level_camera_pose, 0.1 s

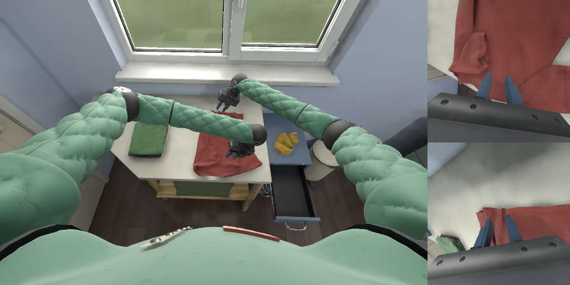R 41 800 734, -41 91 4, 91 41 -10, 29. L 84 800 424, -41 91 3, 91 41 1, 29. Base. Head 0 57. Camera 1633, 0 85 53, 100 0 0
R510700434459591504591541490029 L521700356459591503591541501029 B500500500 E500500

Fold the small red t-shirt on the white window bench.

R517696432472596501596528490029 L527696356472596501596527506029
